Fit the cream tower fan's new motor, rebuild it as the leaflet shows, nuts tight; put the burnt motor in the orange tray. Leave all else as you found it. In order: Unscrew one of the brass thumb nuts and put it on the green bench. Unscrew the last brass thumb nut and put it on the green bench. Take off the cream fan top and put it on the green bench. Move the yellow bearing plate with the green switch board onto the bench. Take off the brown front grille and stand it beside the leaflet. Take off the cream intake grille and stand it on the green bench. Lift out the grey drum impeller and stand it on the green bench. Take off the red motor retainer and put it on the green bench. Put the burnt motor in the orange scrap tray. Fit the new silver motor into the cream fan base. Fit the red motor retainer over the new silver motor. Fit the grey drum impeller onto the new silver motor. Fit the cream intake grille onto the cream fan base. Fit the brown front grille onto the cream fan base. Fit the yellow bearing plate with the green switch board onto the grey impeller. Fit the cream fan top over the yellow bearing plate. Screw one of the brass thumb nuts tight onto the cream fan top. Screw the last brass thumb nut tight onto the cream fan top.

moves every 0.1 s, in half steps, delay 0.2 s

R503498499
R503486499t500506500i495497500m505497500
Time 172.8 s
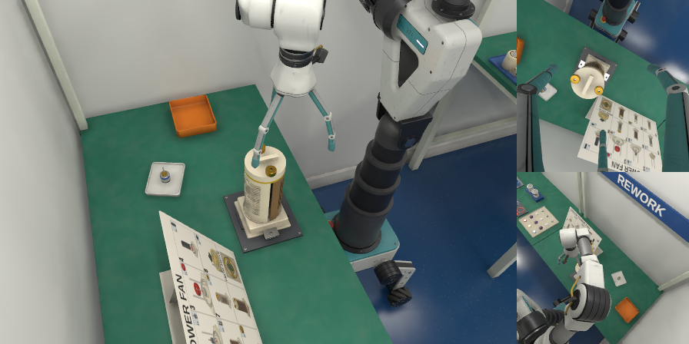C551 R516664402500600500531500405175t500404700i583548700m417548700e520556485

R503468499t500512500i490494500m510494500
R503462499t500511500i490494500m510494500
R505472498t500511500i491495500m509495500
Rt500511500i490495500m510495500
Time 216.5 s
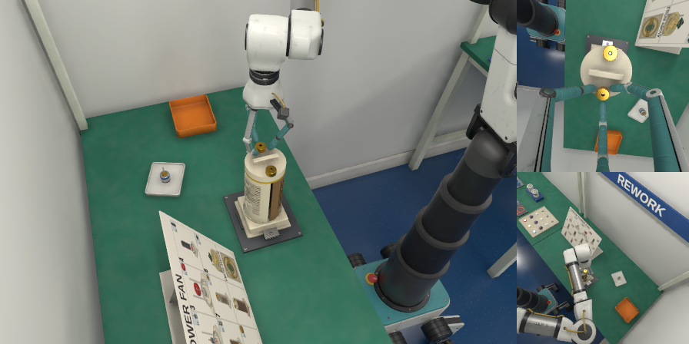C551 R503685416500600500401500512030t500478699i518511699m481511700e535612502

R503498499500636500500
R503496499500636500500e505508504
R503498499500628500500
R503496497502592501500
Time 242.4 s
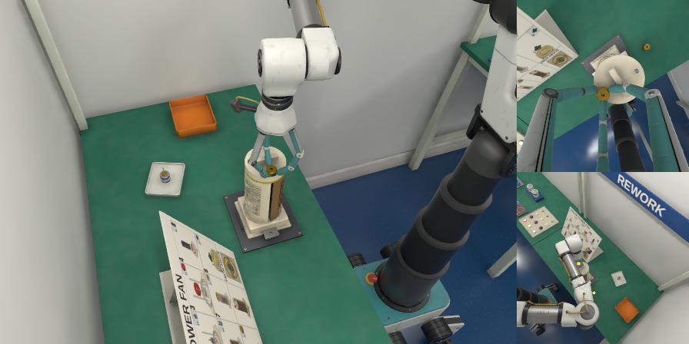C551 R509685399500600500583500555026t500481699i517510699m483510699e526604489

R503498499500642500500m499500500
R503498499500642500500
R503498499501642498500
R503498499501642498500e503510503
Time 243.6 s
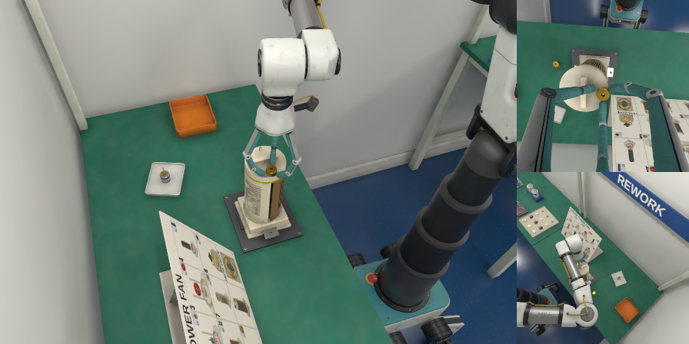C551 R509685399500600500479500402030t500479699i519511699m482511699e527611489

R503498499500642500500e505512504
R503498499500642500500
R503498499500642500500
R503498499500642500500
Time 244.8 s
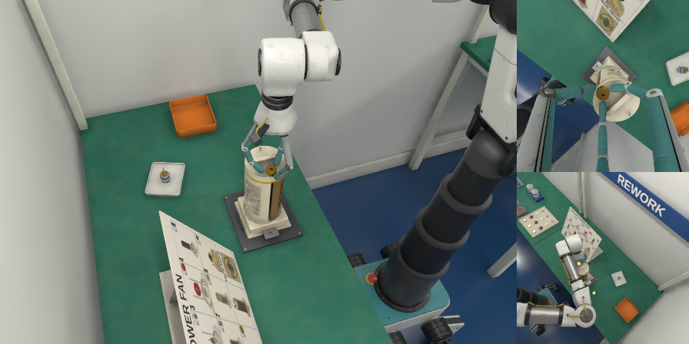C551 R510685399500600500463500593031t500479699i519511699m480511700e529620488

hold
hold
hold
R504498499502496501500t500505500i496498500m505497500
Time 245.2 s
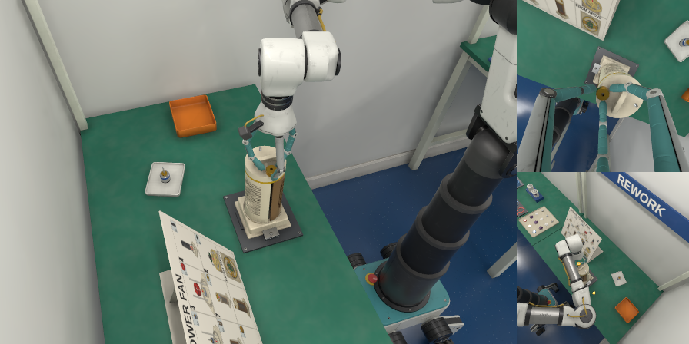C551 R510685399500600500477500597030t500479699i519511699m481511700e530621488

R504498499502492501500
R503498497500484500500t500505500i496498500m505497500e499490504
R503498497500470500500t500499500i496498500m505497500
R503496499500436500500t500502499i498499499m502498499
R503498499500400500500t500508498i492494497m510494496
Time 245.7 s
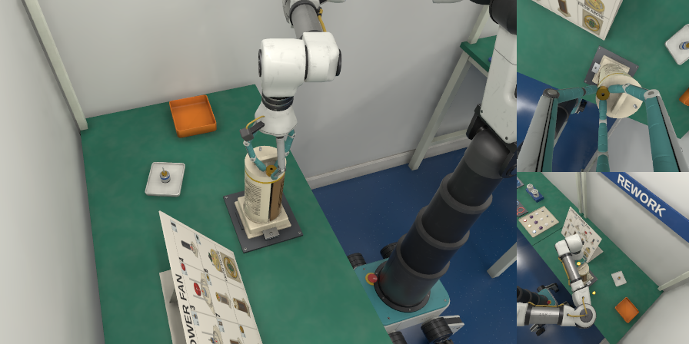C551 R510685399500600500471500596022t500483700i515510700m485509700e529620488

R503498499500376500500t500515495i485489493m518492492
R503498499499364502500t500518494i480485491m522490491e499480510
R503496499499360502500t500511496i487488494m515494494
R501496496500360500500m515495495
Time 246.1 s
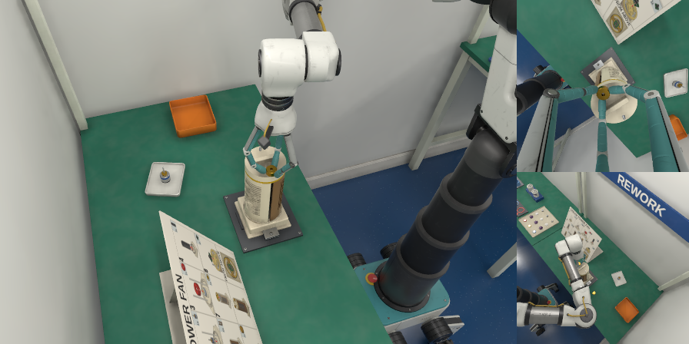C551 R510685399500600500425500566019t500484699i514510699m487506699e529618488

R501496496500360500500t500511496i486486494m516495494
R503496497500360500500t500513496i484485493m518494493
R503496497500360500500t500515495i482484492m521493492e497478508
R505496498500360500500t500516495i481484491m521492492
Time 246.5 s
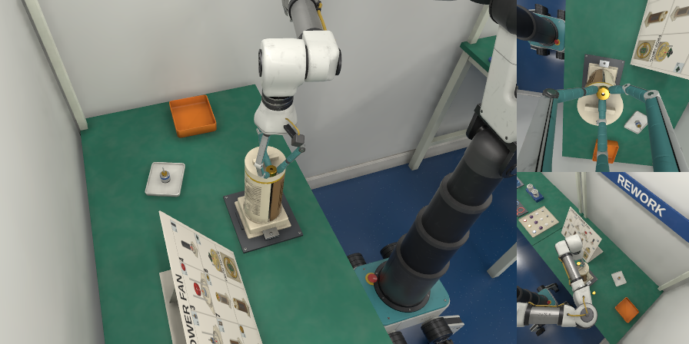C551 R509685399500600500400500491019t500484699i514510699m487506699e528615488

R505496498500360500500i481483491m521492492
R505496498500358500500t500513496i485485493m518494494
R505496498500358500500t500514495i483484492m520493492
R505496498500360500500t500515495i481483491m522492492e497482501
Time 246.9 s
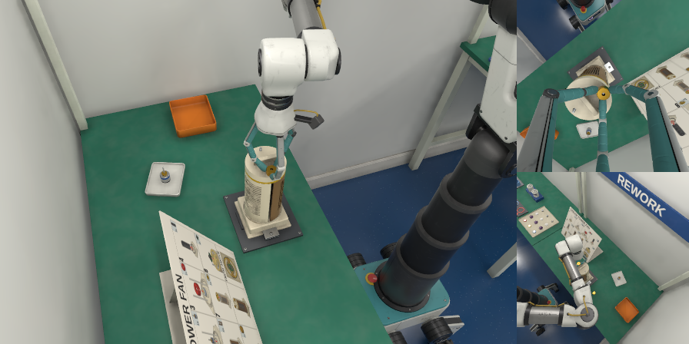C551 R509685399500600500438500421019t500484699i514510699m487507699e527612489

R505496498502360501500
R504496499502360501500i482483491m521493492
R504496499500360500500
R504496499500360500500t500513496i484485493m518495494e500484506
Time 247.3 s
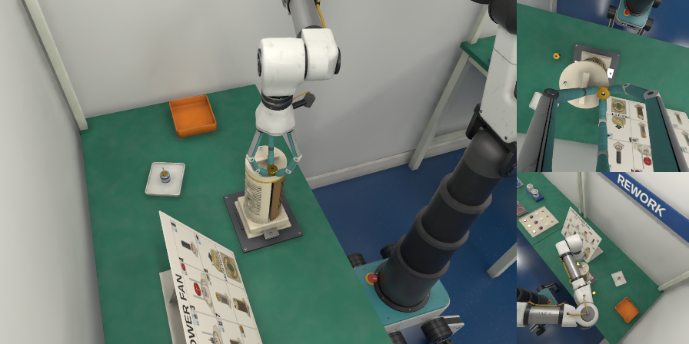C551 R509685399500600500515500401018t500484699i515509699m488507699e527610489

R504496499500360500500t500515496i482484492m520493493
R504496501500358500500t500515495i481483491m521492492
R504498501500358500500i480483490
R502498501499360502500i478485491m519490492e500482506
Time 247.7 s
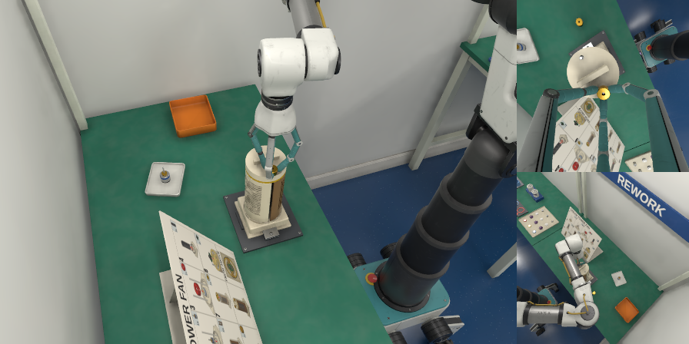C551 R510685399500600500582499443019t500484699i516508699m489508699e526607489

R504498501499360502500i479487491
R504496501499360502500
R504496501502360501500
R502496501502360501500i478487491m518489492
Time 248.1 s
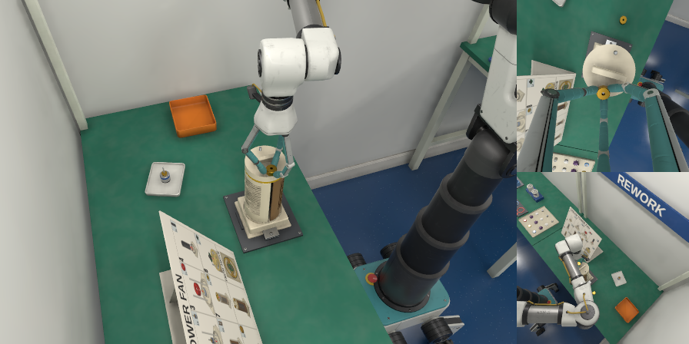C551 R510685399500600500598500521019t500484699i516507699m489509699e526605489

R502496501500360500500
R502498501500366500500e499486502
R500498500499404502500
hold
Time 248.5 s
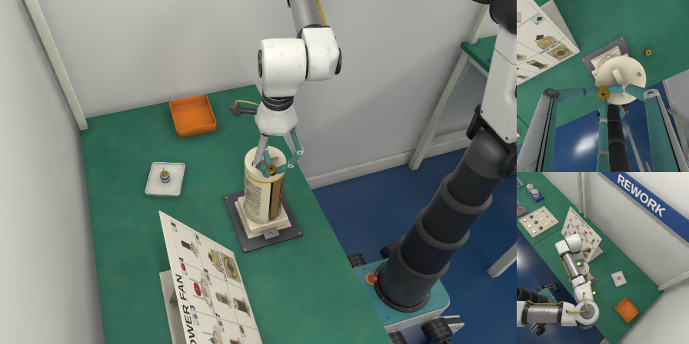C551 R510685399501600500552499586019t500484699i515508699m489508699e526603488

R501496498
R503496499500496500500i478487490
hold
hold
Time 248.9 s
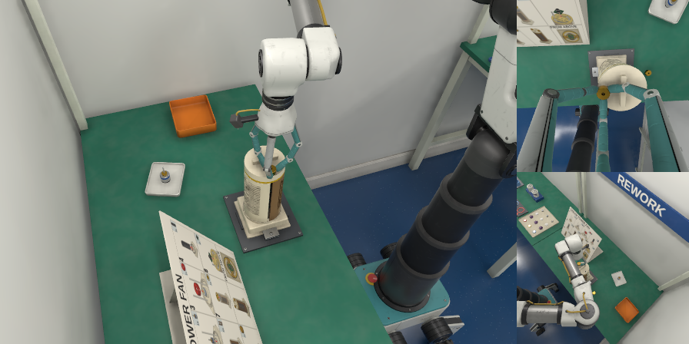C551 R510685399500600500522500597019t500484699i515508699m489508699e525602489

R503496499500506500500t500508498i489493496m509494497
R503496499500518500500t500501500i500500501m501500500
R503496499500556500500t500499500i501500500m499500500
R503498499500596500500t500499500i501501500m499501500
R503498499500626500500t500498499i501501499m498500499
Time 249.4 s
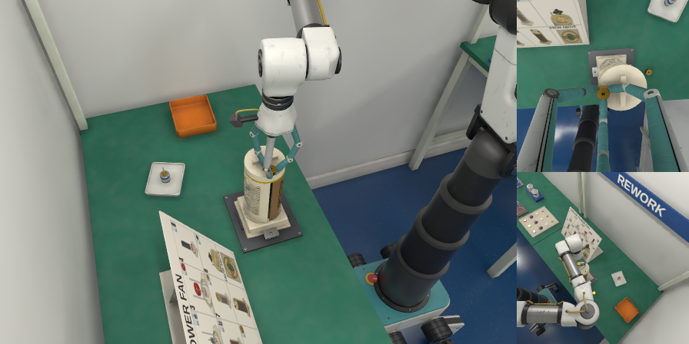C551 R510685399500600500528500596021t500483699i517508700m488509700e525602488

R503498499500638500500t500498500i502502500m498501500e503510503
R503498499500640500500t500497500m498501500
R503498499500642500500t500499500i501501500m496502500
R504498499500642500500t500499500
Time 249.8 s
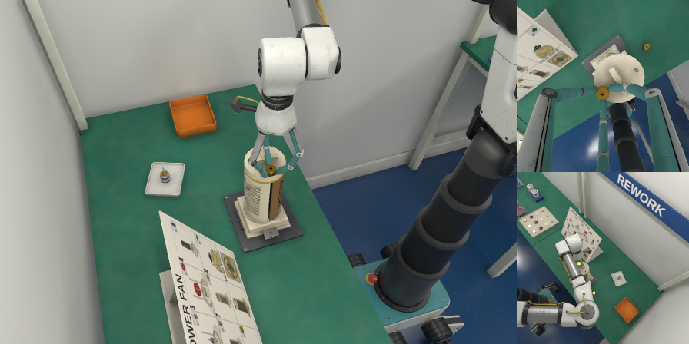C551 R510685399500600500577500564025t500480699i518509699m486510699e526604489

R504498499500642500500i500501500m497500500
R503498499500642500500e503510503
R503498499501642498500
R503498499500642500500
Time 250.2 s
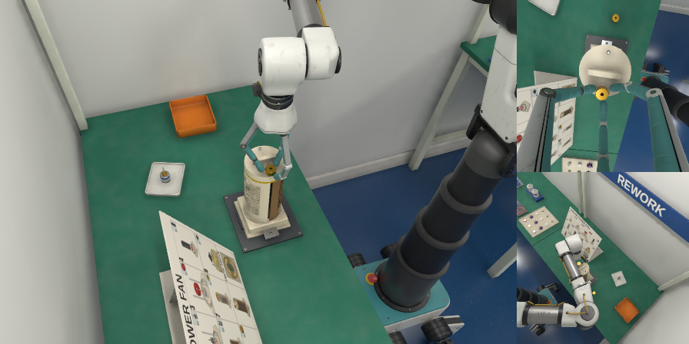C551 R510685399500600500599500487030t500479699i519510699m482511699e526606489

R503498497500642500500
R503498497500642500500
R503498497500642500500e503510503
R503498499501642498500
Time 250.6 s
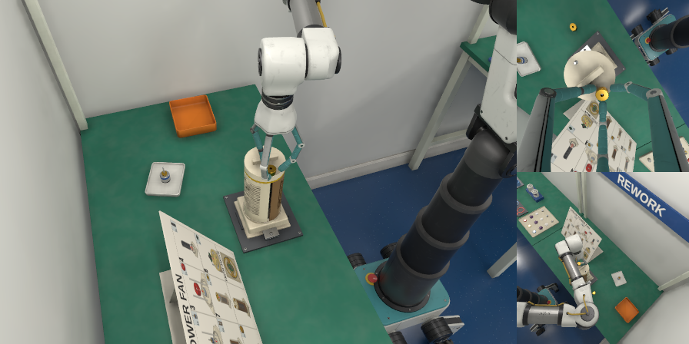C551 R510685399500600500549500413030t500479699i519511700m481511699e527609489

R504498499501642498500
R504498499500642500500
R503498499500642500500
R503498499500642500500e505512504
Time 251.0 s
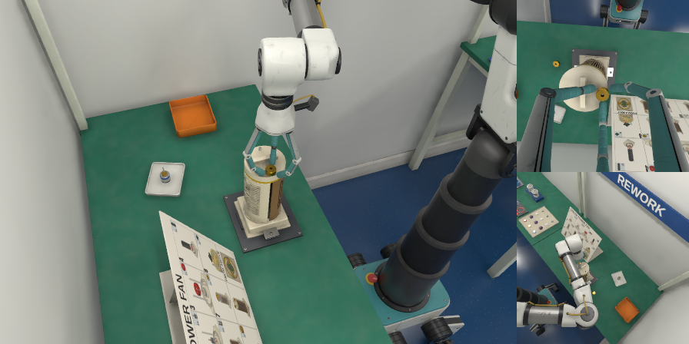C551 R510685399500600500479500402030t500479699i519511700m481511699e527610489

R503498499500642500500
R503496499500642500500
R503498497500642500500
R503498497500642500500
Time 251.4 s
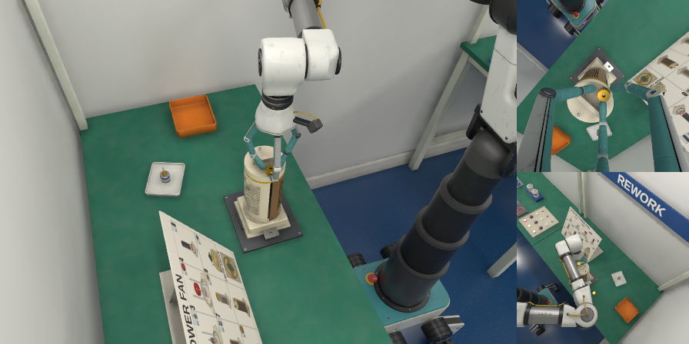C551 R510685399500600500414500449030t500479699i519511700m481511699e528613489

R503498499500642500500e506514502
R503498499500642500500
R503498499500642500500
R503498499500642500500
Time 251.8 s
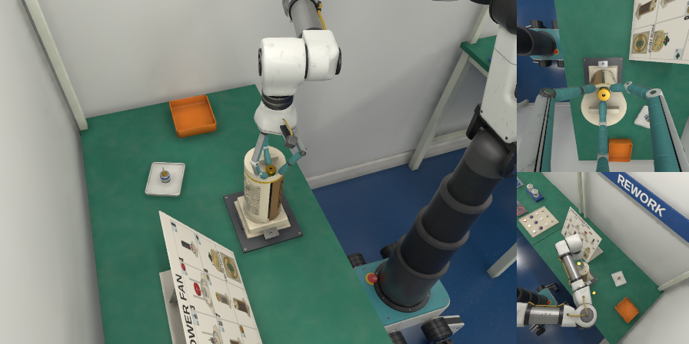C551 R510685399500600500404500529030t500479699i519511700m482511699e528616488

R503498499500634500500e506516502
R503498499502596501500
R503498499502552501500
hold
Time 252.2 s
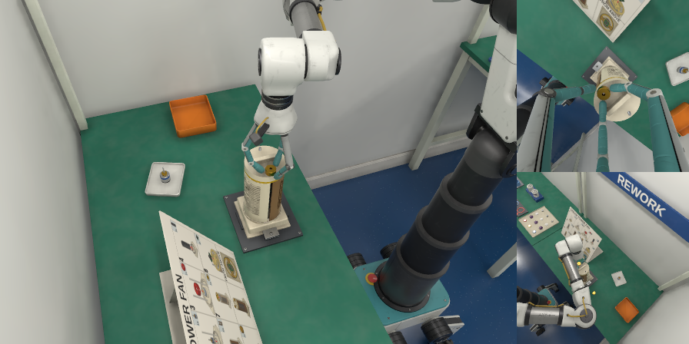C551 R510685399500600500455500590030t500479699i519511700m481511699e529619488

hold
hold
hold
R504498499500496500500t500504500i496498500m504498500
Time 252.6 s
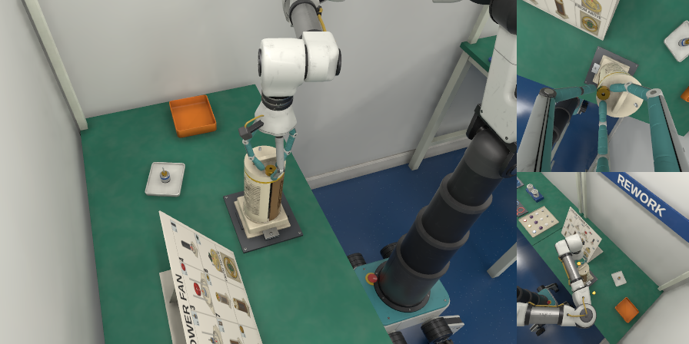C551 R510685399500600500477500597030t500479699i519511700m481511699e529620488

R503496497500492500500
R503496499500484500500t500504500i495498500m504498500
R503498499500470500500t500504500i499500500m504498500
R504498499500436500500t500499500m504498500
R504498499500402500500t500501500i497497499m501499500
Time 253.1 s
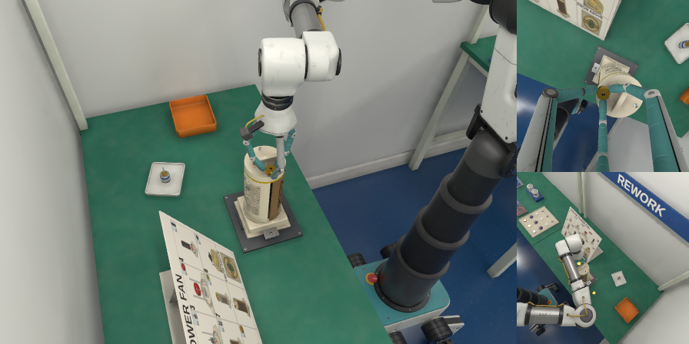C551 R510685399500600500471500596022t500483699i516510700m485508699e529619488

R503498499500376500500t500507498i489492496m508496497e497480508
R501498496500364500500t500513496i483488494m515492494
R503496497500360500500t500514495i481487492m518491492
R503496497500360500500i483486492
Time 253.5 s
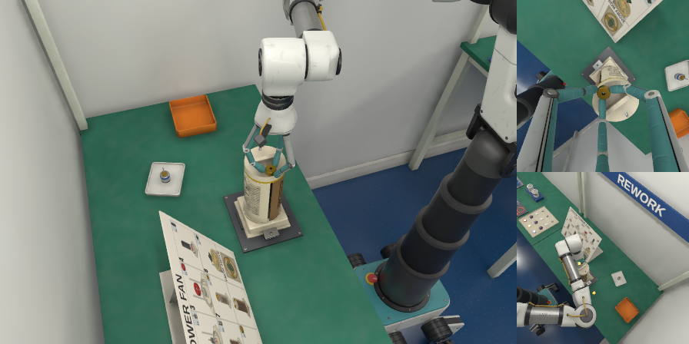C551 R510685399500600500432500573021t500483699i515511700m487507699e529618488

R503496497498360499500t500511496i486486493m516494494
R503496497498360499500i486486494m516495495e498482506
R505496498500358500500t500510497i487486494m515496495
R505496498500358500500
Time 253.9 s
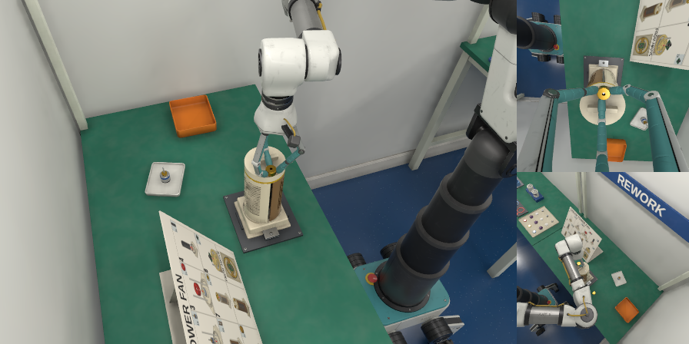C551 R509685399500600500400500501019t500485699i513512699m487505699e528615488

R505496498500360500500t500511496i485485493m517494493e498480506
R505496498500360500500t500513496i483484492m520493493
R505496498500360500500t500515495i481482491m522492491
R505496498500358500500
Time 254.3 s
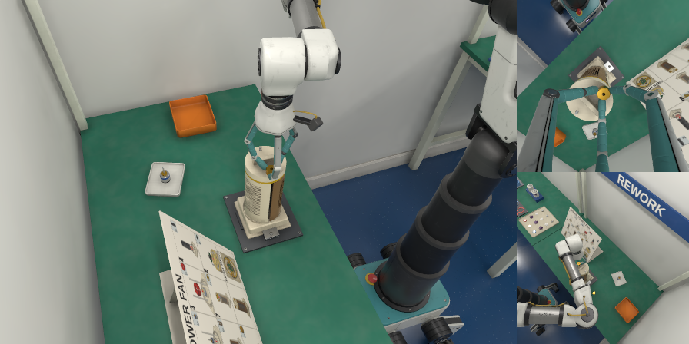C551 R509685399500600500438500421019t500485699i513512699m487506699e527611489

R505496498500360500500e497482501
R505496498500360500500m522493492
R507496498500360500500
R506496500500360500500
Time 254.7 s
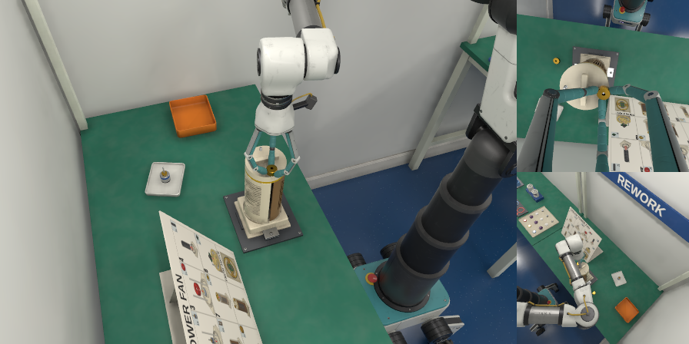C551 R509685399500600500515500401018t500485699i514511699m487505699e527609489

R506496500500358500500
R506496500499358502500e500482506
R506498502501360503500
R506496502501360503500
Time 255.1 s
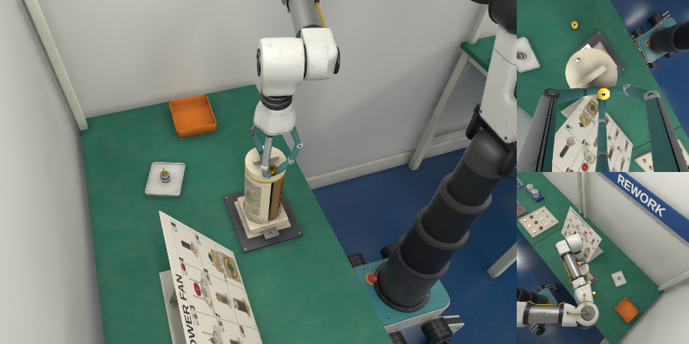C551 R509685399501600500576499435018t500485699i514511699m487506699e526608489

R503498503502360501500
R502496501500360500500
R502496501500360500500i481482491m521494492e499484502
R504496501500360500500
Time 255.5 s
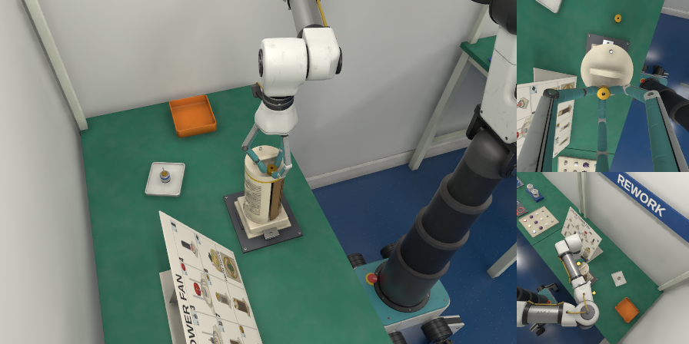C551 R510685399500600500598500521018t500485699i514511699m488505699e526605489

R502496501500360500500
R502498501500366500500
R500496500499404502500
R500496500499448502500
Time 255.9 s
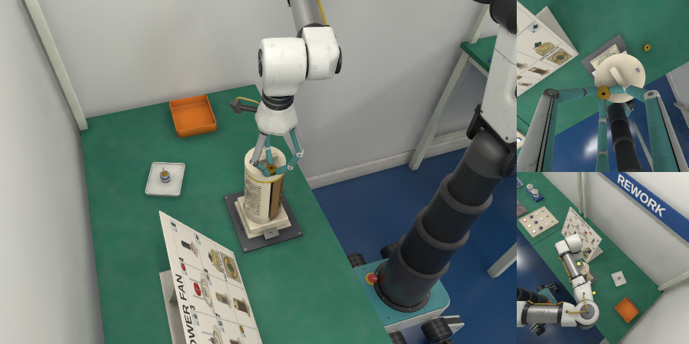C551 R510685399501600500560500580018t500485699i514510700m488506699e526603489

hold
hold
hold
hold
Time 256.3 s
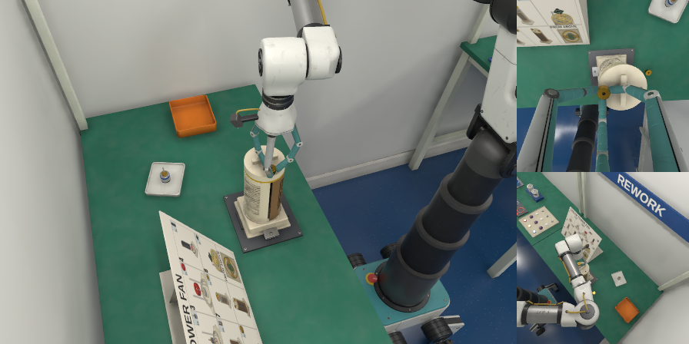C551 R510685399500600500522500598018t500485699i515510700m488506699e526602489

R503498499500506500500t500507498i490491496m510497497
R503498499500518500500t500501500i500500501m500500501
R503498499500556500500t500499500i501500500m499500500
R503498499500594500500t500499500i501501500m499501500e501500503
R503498499500622500500t500498499i501501499m499501499
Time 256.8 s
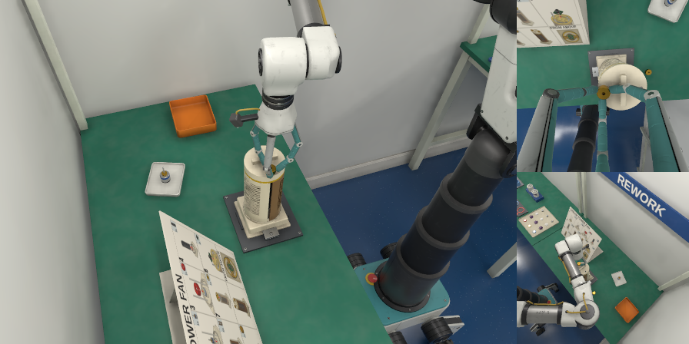C551 R510685399500600500525500597020t500484699i515511700m487507699e526602489

R503498499500634500500t500498499i502502499m498501499
R503498499500638500500t500498500i502501500
R503498499501638498500
R504498499501638498500m497502500
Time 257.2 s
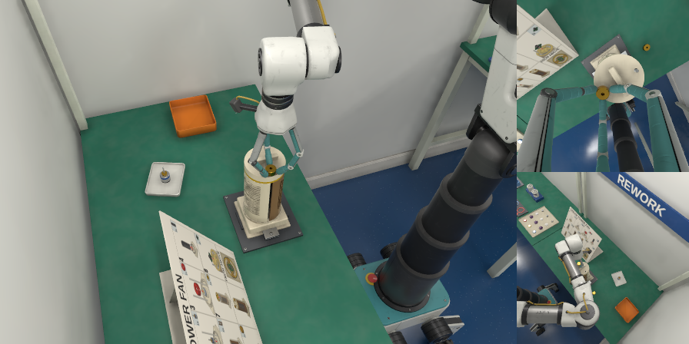C551 R510685399500600500576500565025t500481698i517512699m485508699e526603489

R504498499500638500500i501499500m497502501e503510503
R503498497500638500500t500499501
R503498499500638500500
R503498499500640500500t500499500
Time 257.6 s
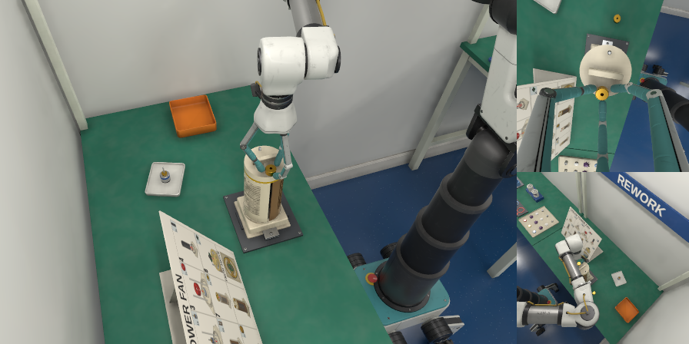C551 R510685399500600500598500480030t500479699i519512700m482510699e526606489

R503498499500640500500
R503498497500638500500e503510503
R505498498501638498500
R503496499501638498500
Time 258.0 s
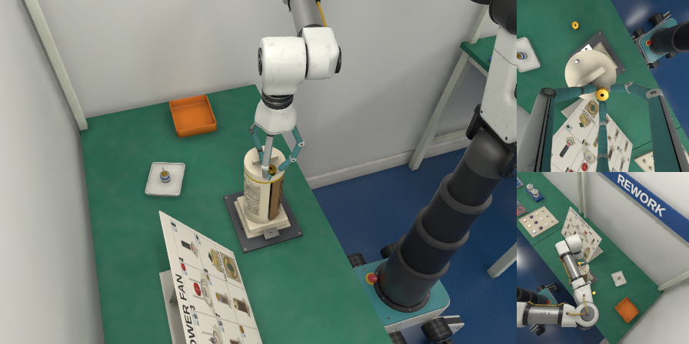C551 R510685399500600500553500415031t500478699i519512700m481510700e527609489

R503496499500638500500
R503498499500638500500
R503498499500638500500e505512504
R503498499500640500500
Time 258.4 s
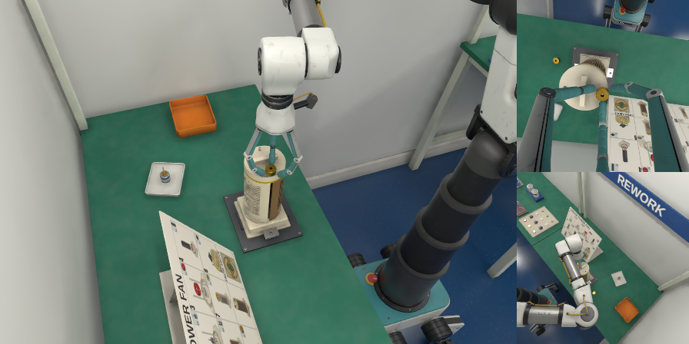C551 R510685399500600500486500401031t500478699i519512700m481510700e527610489

R503498499500640500500
R505498498500640500500
R503498497500638500500e505514504
R503498497500638500500
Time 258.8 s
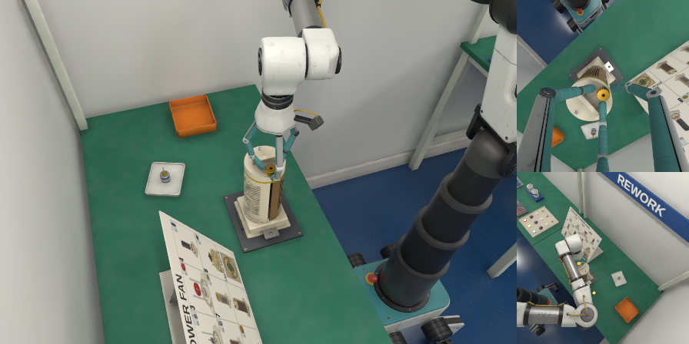C551 R510685399500600500419500442031t500478699i519512700m481510700e528613489

R503498499500638500500
R503498499500638500500
R504498499500638500500e505514504
R503498499500638500500
